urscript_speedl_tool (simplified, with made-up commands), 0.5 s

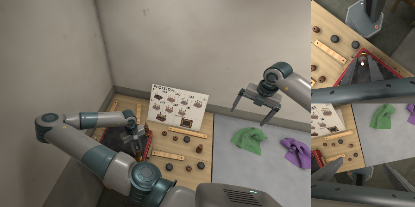R 450 660 488, 0 100 0, 82 0 -57, 128. L -84 977 454, 13 97 -22, -85 0 -52, 30. Base. Camera 1176, 2 76 64, 100 -3 0

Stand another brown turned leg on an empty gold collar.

right: speedl(in_tool([0.000, 0.000, 0.000, 0.00, 0.00, 0.00]), a=5)
right: rq_move(0)
left: speedl(in_tool([-0.007, 0.001, 0.026, 0.00, 0.01, 0.00]), a=5)
left: rq_move(167)
set_base([0.000, 0.000, 0.000])
